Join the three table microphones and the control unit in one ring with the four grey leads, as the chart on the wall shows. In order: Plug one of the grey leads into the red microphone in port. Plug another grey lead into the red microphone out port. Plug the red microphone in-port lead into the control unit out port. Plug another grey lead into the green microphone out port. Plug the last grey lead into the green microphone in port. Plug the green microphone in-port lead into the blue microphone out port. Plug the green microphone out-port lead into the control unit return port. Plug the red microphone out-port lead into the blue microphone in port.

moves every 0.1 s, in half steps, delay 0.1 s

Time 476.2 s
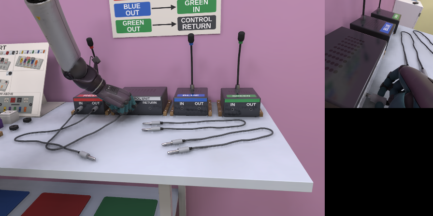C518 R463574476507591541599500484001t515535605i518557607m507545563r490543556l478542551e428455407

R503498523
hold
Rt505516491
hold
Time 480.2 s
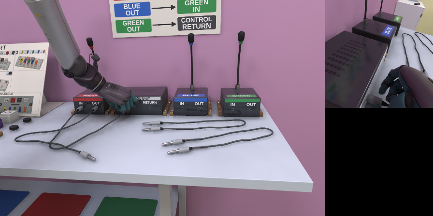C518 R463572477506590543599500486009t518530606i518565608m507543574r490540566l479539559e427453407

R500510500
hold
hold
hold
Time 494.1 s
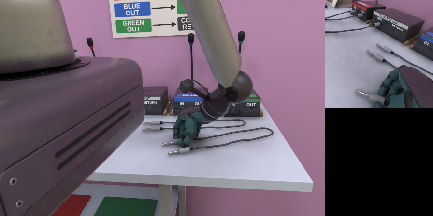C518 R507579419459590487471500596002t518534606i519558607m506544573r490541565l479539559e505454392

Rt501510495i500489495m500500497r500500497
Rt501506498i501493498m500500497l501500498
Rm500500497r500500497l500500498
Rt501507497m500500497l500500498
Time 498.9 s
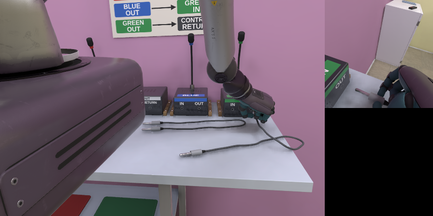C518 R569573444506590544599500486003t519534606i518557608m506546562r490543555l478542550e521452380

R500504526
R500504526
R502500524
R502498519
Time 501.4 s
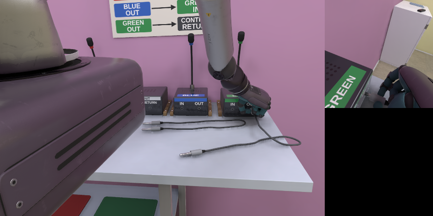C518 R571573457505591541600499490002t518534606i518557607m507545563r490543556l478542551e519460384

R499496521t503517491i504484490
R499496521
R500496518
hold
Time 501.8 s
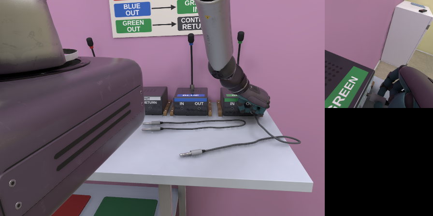C518 R571574459504591541600500491001t517535605i518557607m507545563r490543556l478542551e519462384

hold
hold
R498496510
R499496511
R499496514
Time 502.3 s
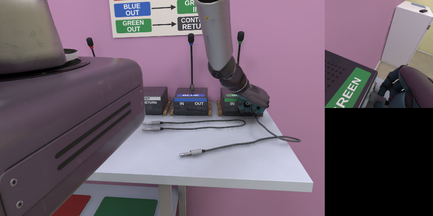C518 R571574460504591541600500491001t518535605i518557607m507545563r490543556l478542551e519462384

R499496514
R499496514
R498496517
hold
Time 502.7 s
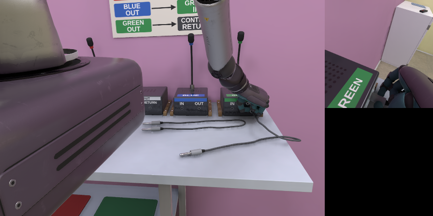C518 R571574461504591541600499491001t517535605i518557607m507545563r490543556l478542551e519463385

Rt503516491
hold
hold
hold
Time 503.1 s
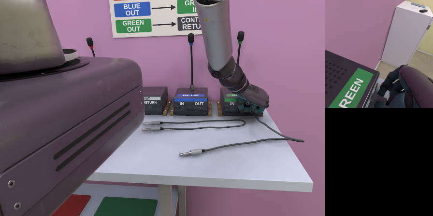C518 R571574461504591541600499490001t517535605i518557607m507545563r490543556l478542551e519463385

hold
hold
hold
hold
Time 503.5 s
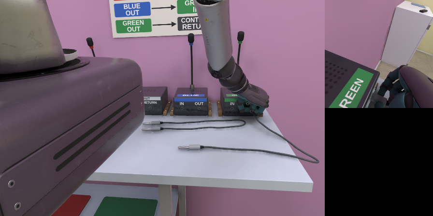C518 R571574461504591541600499490001t516535605i518557607m507545563r490543556l478542551e519463385

hold
R497496503
R496496493t503512494i503487493
R495496491t501504498i501495498
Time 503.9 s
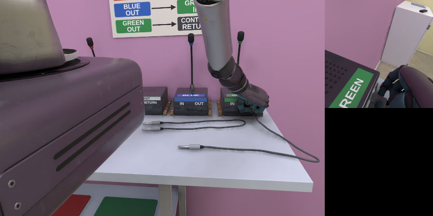C518 R571574461504591541600499491001t516535605i518557607m507545563r490543556l478542551e519463385

Rt500499500i500501500
Rt499497500i500503500
Rt499495499i500504499
hold
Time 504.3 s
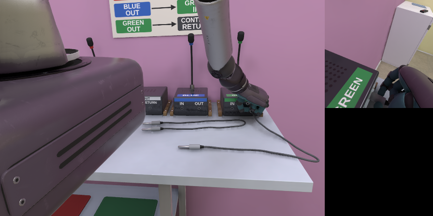C518 R571573461504591542600499491004t517533606i518560608m507545563r490543556l478542551e519462385

Rt500499500
Rt500500501i499502500m500499503r500499502l500499501
Rt501500501m500499507r500498506l500499503
Rm500499508r500499504l500499503
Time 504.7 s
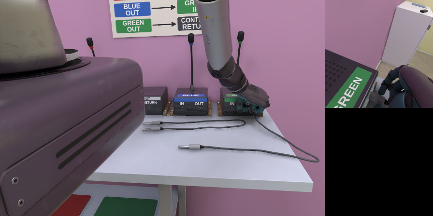C518 R571573461504591541600500491008t516530605i518563607m507545563r490543556l478541551e519461384

Ri500501500m500499507r500497504l501499506
Rm500500505r500498504
Rr500499505l501499504
Rl500499502
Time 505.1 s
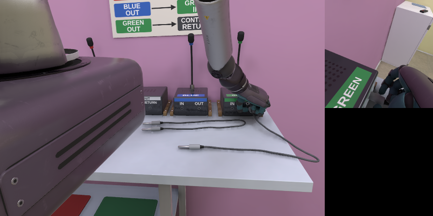C518 R571573461504591541600499491009t517530606i518564607m507543572r490540562l479540557e519461384

R499496496t500497500i500502500m500500501
R493482488l500500501
R484466477499496498500
R460454470497488497500
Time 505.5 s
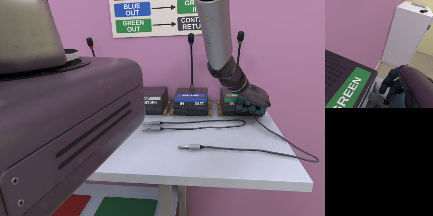C518 R571573460504591541600500491012t517528606i518566607m507543574r490540566l478539559e519461384

R432450468498480494500
R399456474496466493500
R375462480498456491500
R362476489498446491500e489448480
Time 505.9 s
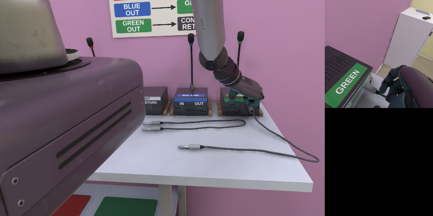C518 R561565455503591540600496502013t517527606i518566607m507543574r490540566l478539560e515448383

R357486496501440494500
R361496500502434496500
R369500504503432500500
R380504505503430503500
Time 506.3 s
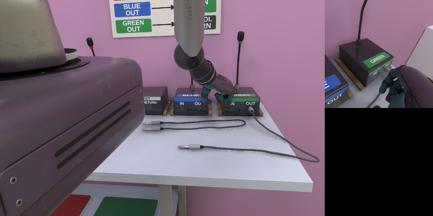C518 R536562454493592539593492535013t517527606i518566607m507543574r490540566l478539560e514441379

R391508506501430504500
R403510507499430506500
R413512507501430507500
R427512505499430508500
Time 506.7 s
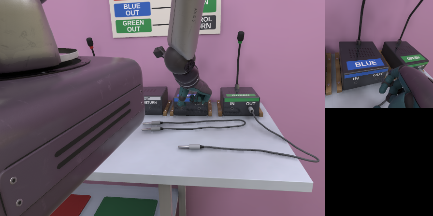C518 R515563455476591533571493570013t517527606i518566607m507543574r490540566l478539560e521443374

R437512502498430507500
R449512501497432505500
R459512500497434505500
R472512497497442505500
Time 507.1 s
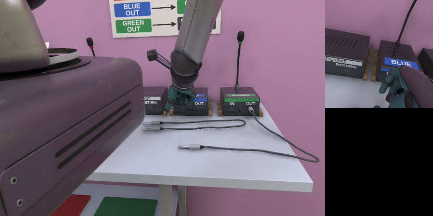C518 R502565455462591518537497593013t517527606i518566607m507543574r490540566l478539560e532452367

R483510495497450503500
R492512494497462503500
R495514494498472501500
R498510494498482501500
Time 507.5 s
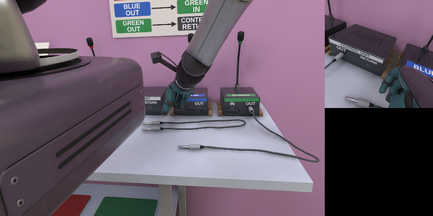C518 R498567454457590503506499600013t517527606i518566607m507543574r490540566l478539560e540466360

hold
R499500498
hold
hold
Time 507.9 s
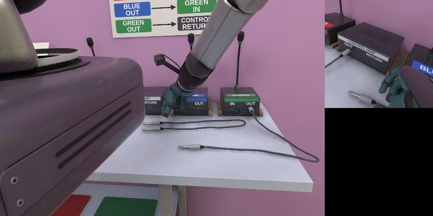C518 R498569453456590499498500600013t517527606i518566607m507543574r490540566l478539560e542470358

hold
R490510503
R481522508
R473532512
R475534510
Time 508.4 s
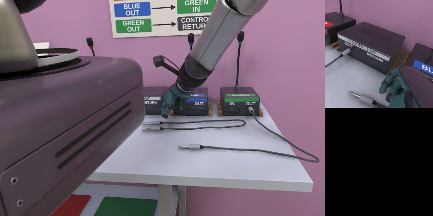C518 R496570454456590499498500600013t517527606i518566607m507543574r490540566l478539560e541472359

R479532506
R487528503
R492524499
R493520498
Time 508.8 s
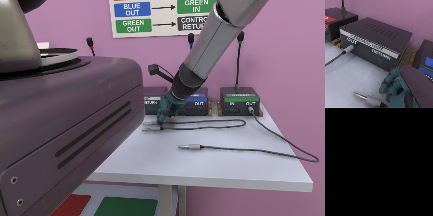C518 R493576456456590499498500600013t517527606i518566607m507543574r490540566l478539560e540476363

R494514499
R496510498t500500501
R497504500
hold
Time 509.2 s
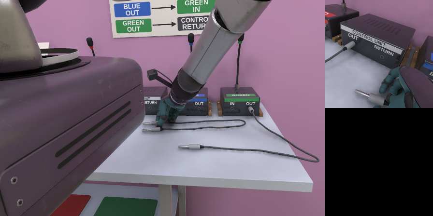C518 R492579456456590499498500600013t517527606i518566607m507543574r490540566l478539560e539478364

Rt500505500i500495500
Rt500505500
hold
Ri501495500
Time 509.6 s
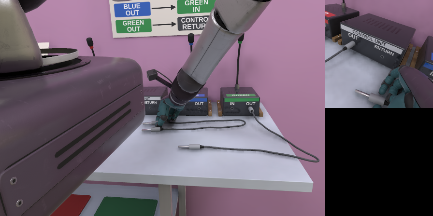C518 R492579456456590499498500600008t518530606i518563607m507543574r490540566l478539560e539478364

hold
Rt500502500i501496500
Rt500501500i499500500
Rt500505497i501495497m500500499r500500499l500500499
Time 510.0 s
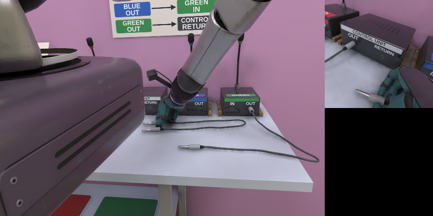C518 R492579456456590499498500600004t518532606i519559608m507543574r490540566l478539560e539478364

Rt501512494i502489493m500500497r500500497l501500497
Rt502516491i504484490
Rt501511495i502489494m500500497r500500497
Rt500508497i501492497m500500497r500500497l501501498
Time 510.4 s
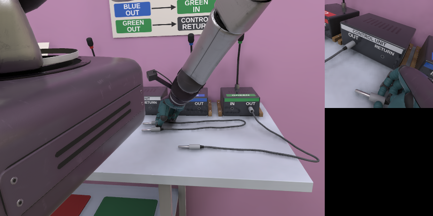C518 R492580456456590499498500600001t518534605i519557606m507543572r490540564l479539557e539479364

Rt500506498i501493498m500500497l501500498
Rm500500497r500500497l500500498
Rt501507497i502491496m500500497r500500497l500500498
Rt501509495i502490494m500500497l500500498
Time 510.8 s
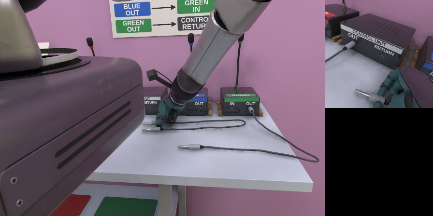C518 R492579456456590499498500600001t518534606i518557607m507543568r490540561l479540555e539478364

R500498497t501512494i502487493m500500497r500501497l500501498
R502486496502502499500t500508496i501491495m500500497l500501498
R506470492504506499500t500507497i500493496m500501498
R514450486507516496500i498493496m500501498r499501499l500501499
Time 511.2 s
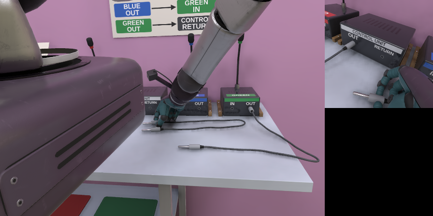C518 R492579456456590499498500600001t517534606i522557608m507544564r490541557l479540552e539478364

R521438478510526497500t502507496m500501499l500501499
R533428468515538493500
R542426460518550490500r500502499
R551426455520560489500t501509495i501491495e468378493
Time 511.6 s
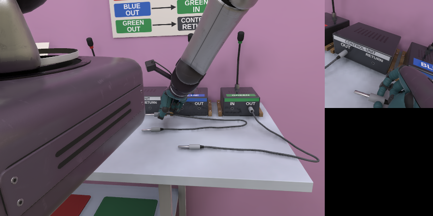C518 R495570453459591510512494599002t518534606i519557607m507545563r490542557l478542551e540465361

R556428454518566488500t501511495i501489494e457390501
R559436455515570487500t502512494i502488493
R560442456513570487500t502514492i503486492
R561452458510572487500t502516491i503485491
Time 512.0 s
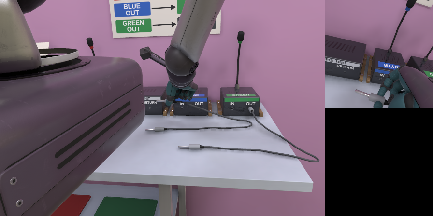C518 R505557447474590534546481587001t518534606i518557607m507545563r490543556l478542551e534445360

R562458462507572486500t502517490i503484490
R563468467504572489500t502518490i503483490e460472530
R567478471502572493500
R572490477500572500500
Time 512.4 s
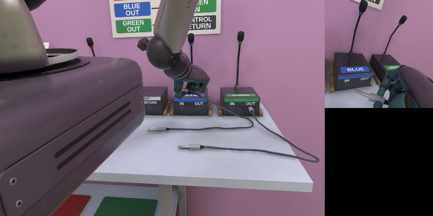C518 R517549441497589545576473559001t518534606i519557608m507545563r490543556l478542551e526436363

R577502484501572504500
R586522494500570513500
R593544504502566519500e521550516
R599570520504558527500e537572511
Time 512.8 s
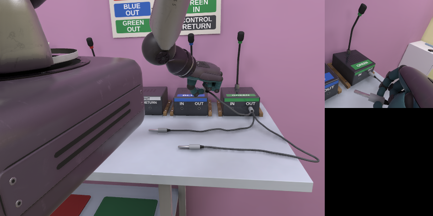C518 R532549437515589543594474522001t518534606i519557608m507545563r490543556l478542551e523437367

R598586531508546532500e543588506
R584588540507532531500e538590508
R565580542507518525500
R541562541505508516500
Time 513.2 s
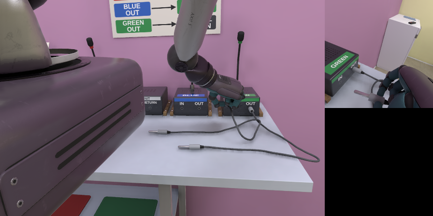C518 R548563442512590542599491491001t518534606i519557608m507545563r490543556l478542551e530450369

R526548535503504510500
R513528525
R504512512501500502500t503517491i503484490
Rt502512494i501488493m500501499r500500499
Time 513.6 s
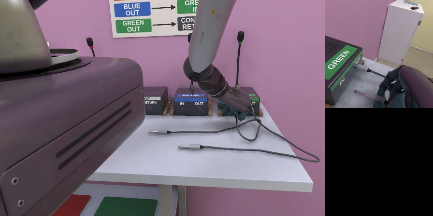C518 R554572449506590543599500487001t518534606i519557608m507545563r490543556l478542551e532460371

Rt502508496i501492496
hold
Rt502509495i496491494
Ri500491495m500500501
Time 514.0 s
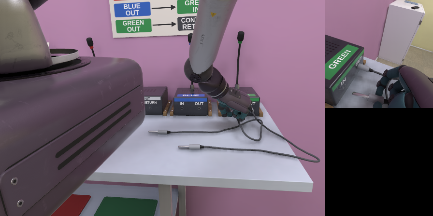C518 R554573449506590543599500487002t518534607i520557608m507546562r490543555l478542551e532460371

hold
R500498500
R501500504
R502502512
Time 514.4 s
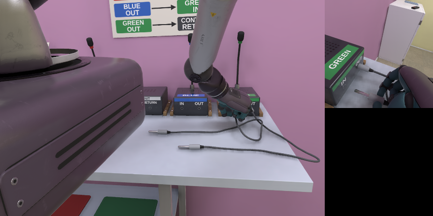C518 R554573449506590543599500487002t519534606i519557608m507546563r490543555l478542551e532460371

R501502517
R501502520
R501500520
R501500517
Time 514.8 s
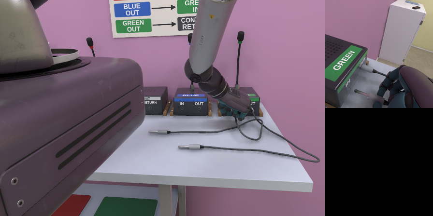C518 R555573452506590543599500488002t519534606i519557608m507546563r490543555l478542551e531462373

R501498514
R502498512
R502498512
R503498510500498500500
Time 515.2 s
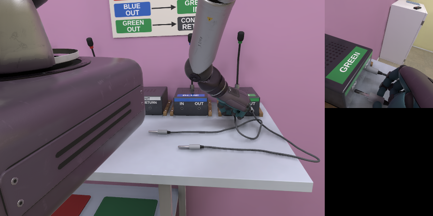C518 R555573455506590543599500488002t519534606i519557608m507546563r490543555l478542551e530463374

R502498509500496500500
R501498507
R501498504
R500498503
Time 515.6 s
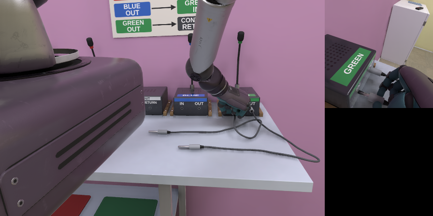C518 R556573457505590543599500489002t519534606i519557608m507546563r490543555l478542551e530464375

hold
hold
R499498506
R500498513
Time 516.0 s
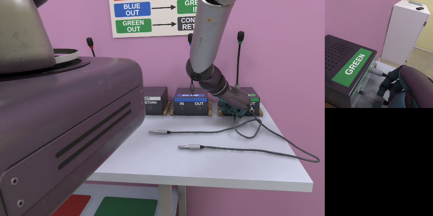C518 R556573457505590543599500489002t519534606i519557608m507546563r490543555l478542551e530464375

R501498520
R501498523t501511495i502490494
R501498523t501513494i502488493
R502498524t502514493i502486491
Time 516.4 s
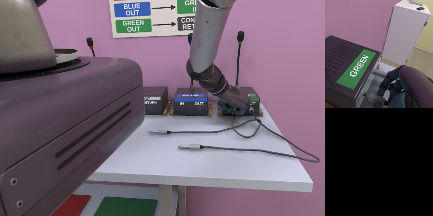C518 R556573460505590543599500489002t518534606i520557608m507546563r490543555l478542551e529465376

R502496527t503516491i501484489
R503496529t504518491i503483489
R504496527t504518490i504483488
R505496525
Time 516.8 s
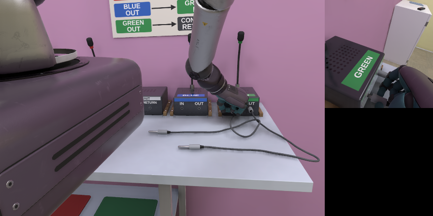C518 R556573463505590543599500489002t515534606i519557608m507546563r490543555l478542551e528467377

hold
hold
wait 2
R502498499
R499498493t504514493i503486492
